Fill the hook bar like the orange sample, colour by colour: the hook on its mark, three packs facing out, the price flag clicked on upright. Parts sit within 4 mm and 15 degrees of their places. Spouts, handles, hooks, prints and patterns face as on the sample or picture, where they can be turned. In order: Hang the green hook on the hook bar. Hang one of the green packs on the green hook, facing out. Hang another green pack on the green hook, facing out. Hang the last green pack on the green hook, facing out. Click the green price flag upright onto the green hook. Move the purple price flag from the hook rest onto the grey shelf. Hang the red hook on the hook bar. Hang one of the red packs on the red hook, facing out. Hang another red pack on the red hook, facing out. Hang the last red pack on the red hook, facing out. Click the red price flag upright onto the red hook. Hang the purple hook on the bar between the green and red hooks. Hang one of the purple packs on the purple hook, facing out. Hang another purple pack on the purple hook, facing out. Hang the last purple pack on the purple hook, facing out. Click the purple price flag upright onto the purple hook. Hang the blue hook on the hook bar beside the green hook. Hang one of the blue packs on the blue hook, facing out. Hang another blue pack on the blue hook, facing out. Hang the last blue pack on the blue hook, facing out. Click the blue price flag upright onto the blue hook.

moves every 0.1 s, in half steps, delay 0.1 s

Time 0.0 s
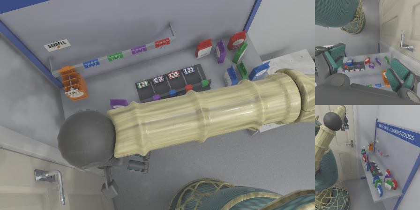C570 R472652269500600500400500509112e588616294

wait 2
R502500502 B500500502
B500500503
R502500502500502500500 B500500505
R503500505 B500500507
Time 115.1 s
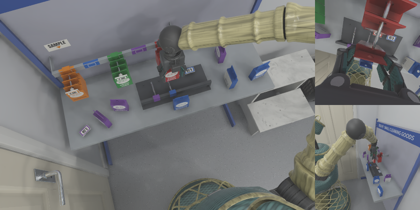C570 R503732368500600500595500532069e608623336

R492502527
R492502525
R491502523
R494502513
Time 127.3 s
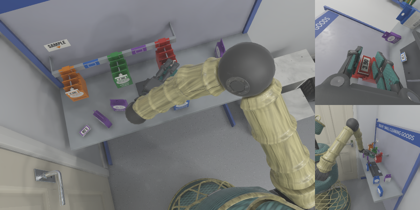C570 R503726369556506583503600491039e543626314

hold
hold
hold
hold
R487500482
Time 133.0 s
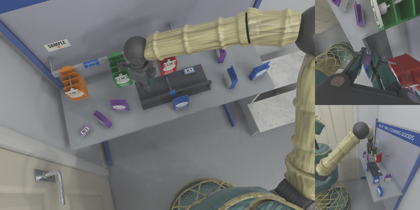C570 R476726353501600497545502589019e589628340

R475446517502590498500
R482456526502592498500
R487466532502592498500
R492474539502590500500e491500495
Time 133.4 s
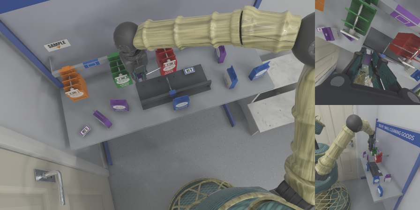C570 R471715358501600498592500539019e581618328

R495480544502592500500e503516521
R500488553502592500500e509528538
R500490555502592500500e509534546
R497492558502592500500e499528532
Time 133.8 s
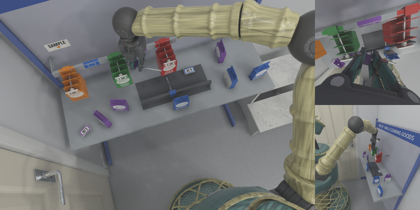C570 R470710368500600499596500471019e581621330

R499494563500590500500e491524523
R498496564500588500500e489524523
R499494563502582500500e489522521
R499496550502564500500e486514510
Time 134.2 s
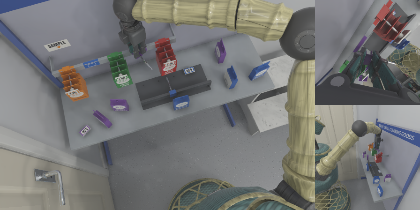C570 R470709382500600499556500417019e580627336

R499498534500544500500e484504500
R500498516500522500500e490498497
R499498504e496498497
Re498500500
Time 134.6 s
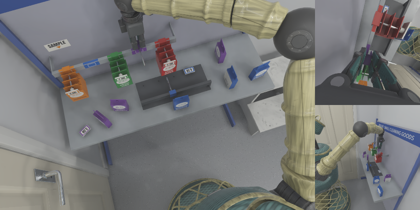C570 R470709389500600499531500405019e577628338

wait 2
R500502500
R498504500
R498506500500502498500
R498508500
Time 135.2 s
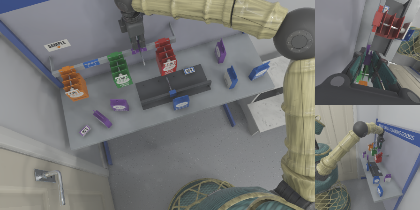C570 R470709389500600500532500405019e577629338

R498508500
R499508504
R499508504
R500508502
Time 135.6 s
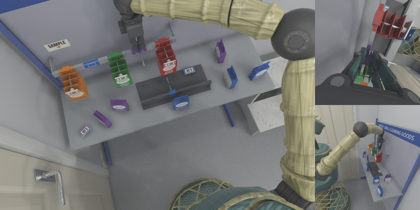C570 R470711389501600500531500405019e576629338

R500510500
R500510498
R500510498
R500510500
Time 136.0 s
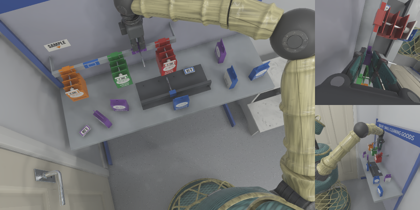C570 R470713389501600500531500405019e576630339

R500512498
R500510498
R500510498
R500510498
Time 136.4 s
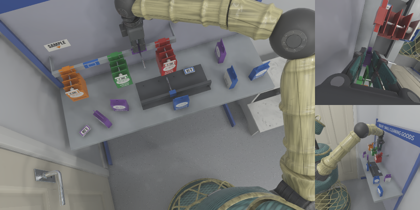C570 R470716390500600500531500405019e576630339

R498510498
R498510498
R500510498
R500510498
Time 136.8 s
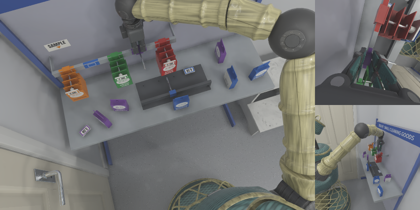C570 R470718389501600500531500405019e575631340

R500506498
hold
hold
R500504498500500500517
R500500500
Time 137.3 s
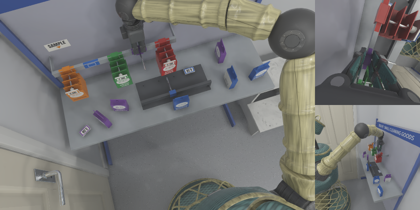C570 R470719389500600500531500405019e575631340

hold
hold
hold
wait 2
R498480498
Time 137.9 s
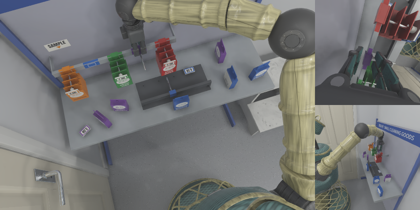C570 R470719390500600500531500405036e575631340

R497460495500498500500
R488454484500494500500
R476460470500488500500
R456464443500480500500
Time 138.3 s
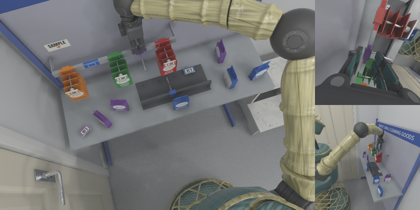C570 R469712388500600500533500406036e575629338

R440468416500472500540
R432484399500466500540
R431506395500466500540
R434532397500470500536
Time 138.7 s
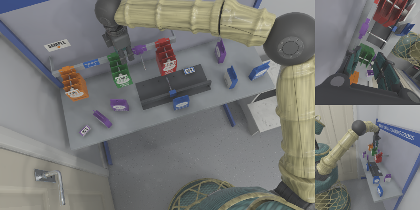C570 R457706371500600500551500414054e569627333

R436550401498472500500
R437564408498476500500
R440574416500480502500
R441582420500482502500
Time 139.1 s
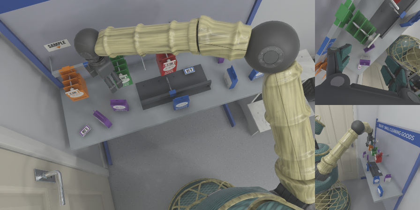C570 R442716350501600500568500427090e557629329

R441584422500484500500
R442588429500486500500e434544498
R447584437500488502500e445556514
R460568454498492502500e458548512
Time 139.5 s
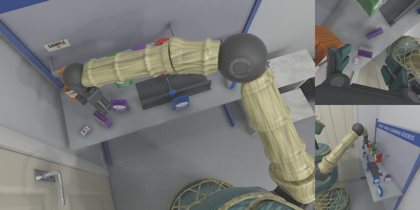C570 R429735333501600501577500436090e542637327

R474546470498496502500e469530503
R488522484e486512500
Re498504500
R502500502
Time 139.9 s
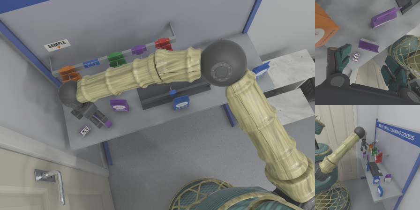C570 R423746325500600500580500439090e535644328

hold
hold
hold
hold
R500520498
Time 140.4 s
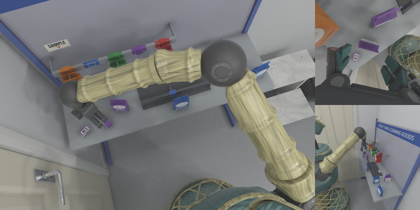C570 R423746325500600500580500439090e535644328

R498540498
R498552498
R498552500
R498550500
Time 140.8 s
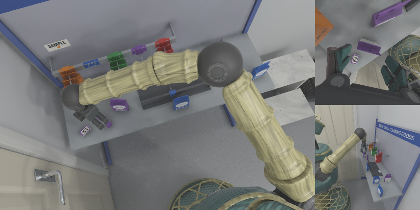C570 R423753325500600500580499439090e533647329

R500544500
R500530500
hold
R502500498
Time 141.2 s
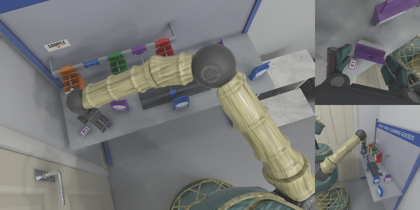C570 R422762325500600499579500439090e531651331

R502500498502500500477
hold
hold
hold
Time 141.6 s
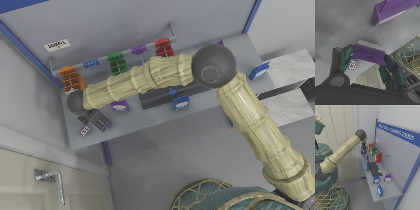C570 R423763325500600500579500439069e531651330

hold
hold
R500484500500498500500
R506466501
R528448502500492500500
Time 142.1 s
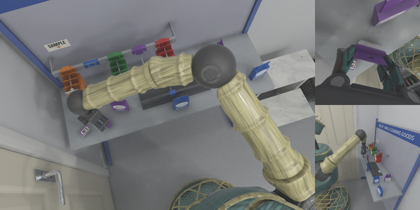C570 R423762325500600500580500440069e531651330

R550440503500484500500
R574432505500474500500
R590430505500464500500
R602438509500454498500
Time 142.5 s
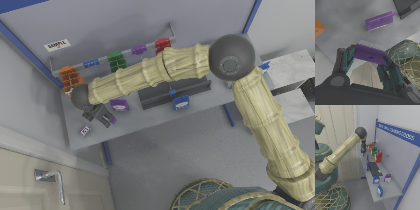C570 R433749326500600501586501450069e543642333

R607450516498448498500
R607464528498444498500
R603474544500442498500
R593482565500446498500
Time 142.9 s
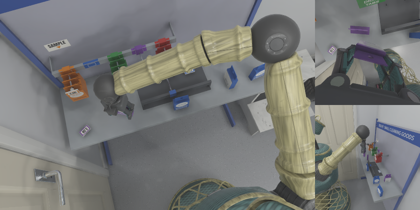C570 R455737329499600501599501486069e568636342

R583486583498454498500
R569486593498464498500
R557486593500472498500
R539488575500480498500
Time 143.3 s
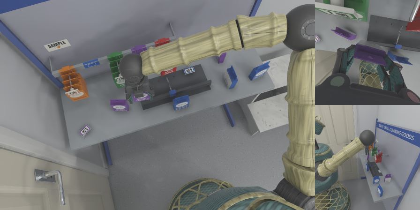C570 R474734346499600500598501521069e590641352

R525492552500488498500
R510496526
hold
hold
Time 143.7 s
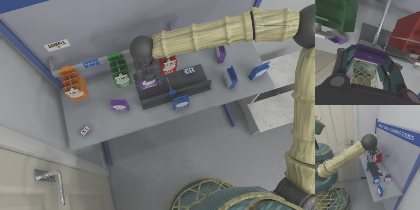C570 R480732358500600500595500531069e598645355

R500500500
hold
hold
hold
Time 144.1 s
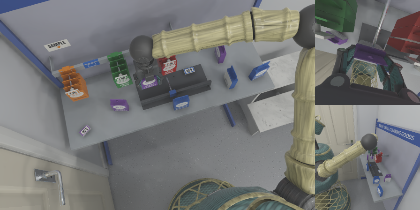C570 R480732358500600500595500531069e597645355

R497500510
R493502521498498498500
R492502525
R490500525
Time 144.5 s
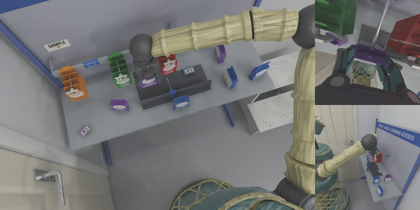C570 R480732360501600500595499531069e596646356

R492498523
R492498525
R489500535
R485498546
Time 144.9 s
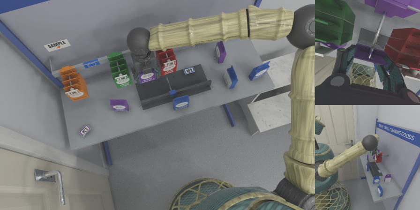C570 R478732366501600499595499531069e595648357

R482498552
R482500550
R486502538
R492502525
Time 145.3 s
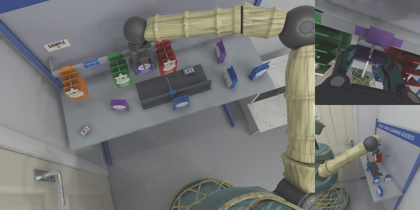C570 R474732377501600499595499531069e591651359

R496502512
hold
hold
hold
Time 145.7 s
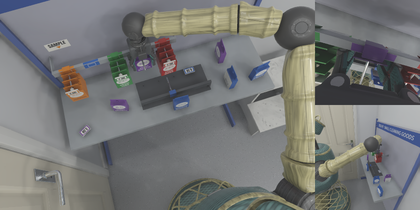C570 R473732380501600499595499531069e589652359

hold
R500500500500500500513
hold
hold
hold
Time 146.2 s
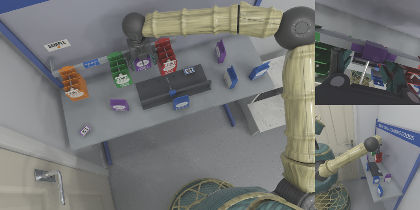C570 R473732380501600499595499531082e589652359

hold
hold
hold
hold
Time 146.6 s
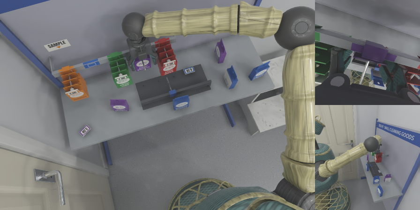C570 R473732380501600499595499531082e589652359

hold
R500476500
R500452498
R499432492
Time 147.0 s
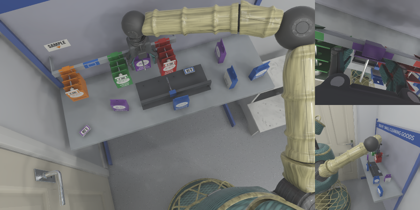C570 R473729380501600499595499531082e589652359

R497424481502502500500
R487426452506508501500
R478438418510512501508
R465468396514514500500
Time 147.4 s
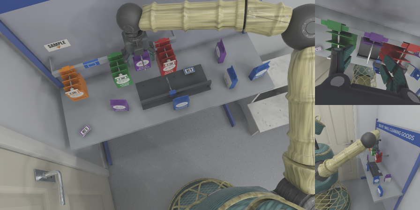C570 R471714373500600502596499527082e590644354

R454504388516516500500
R447540397516518502500
R443564411514518504500
R442584427514516504500
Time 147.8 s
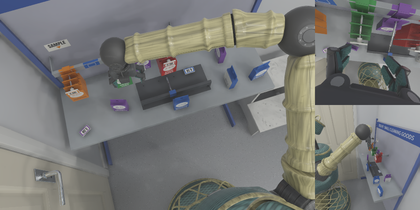C570 R461717350500599514599498515090e581632343

R444596443512514504500
R446602458510512503500
R450600470510510503500
R461580480508506503500
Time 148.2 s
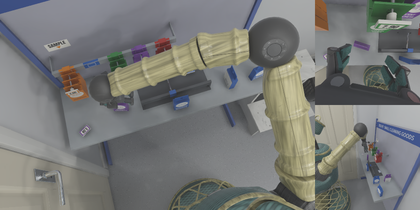C570 R449738338500597523600499504090e562633335

R472552486504502503500
R487526494
hold
hold
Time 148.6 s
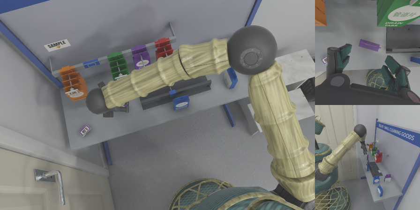C570 R444748336500597526600500502090e551636333

hold
hold
R499518506
R500536510
R500548512
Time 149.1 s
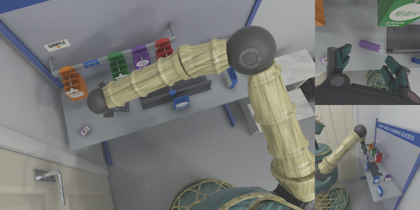C570 R444751337500597526600500502090e550637333

R500548512
R502546512
R500542512
R499528508
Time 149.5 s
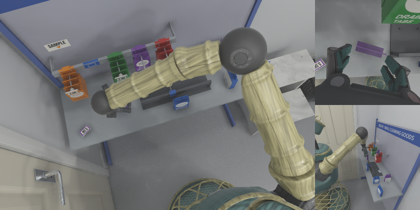C570 R444761340500597526600500502090e547642336

R500512502
hold
hold
R500500500500500500477
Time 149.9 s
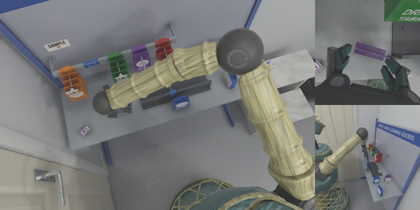C570 R444764340499597526600500502090e546644337

hold
hold
hold
hold
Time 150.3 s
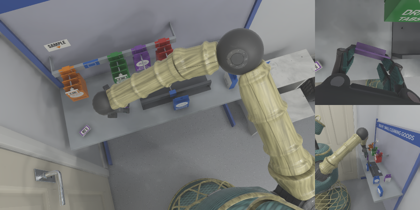C570 R444764340500597526600500502069e546644337

hold
R502484500
R505464497
R520446491500498500500
R538436488500496500500
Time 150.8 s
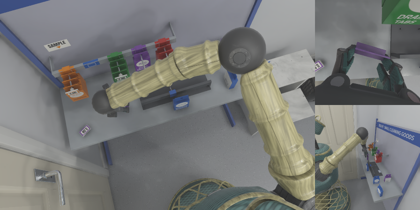C570 R444760340499597526600500502069e548642336

R559428499500490500500
R576426517500486500500
R587436537500482500500
R589446554498478498500
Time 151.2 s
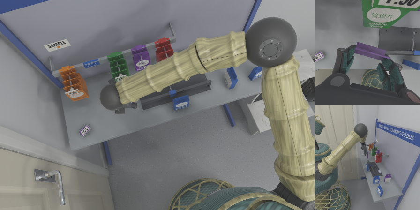C570 R456745340497597526600500509069e564633337

R584458561498478498500
R576468562500478500500
R557476549500482500500
R538482532500488498500
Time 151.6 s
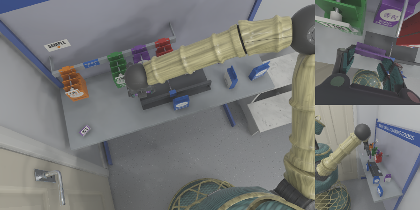C570 R475735353493597525597501526069e590631343

R518492517
hold
hold
R500498500
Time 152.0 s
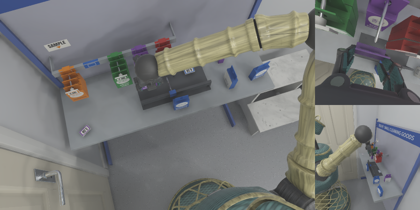C570 R480733357492597524595500531069e597632345

hold
hold
hold
R498500512
R497502522500498500500
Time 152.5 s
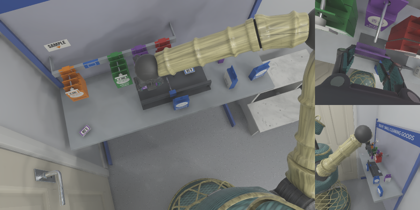C570 R480733357492597524595500531069e597632345

R496502526
R494500523
R493498521
R490498525
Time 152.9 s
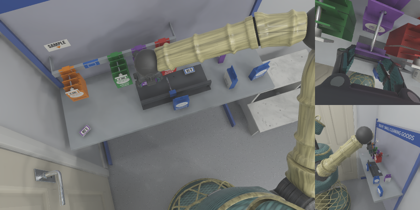C570 R479733362492597524595500532069e597634347

R487498534
R486498540
R489500535500500500500
R492504523
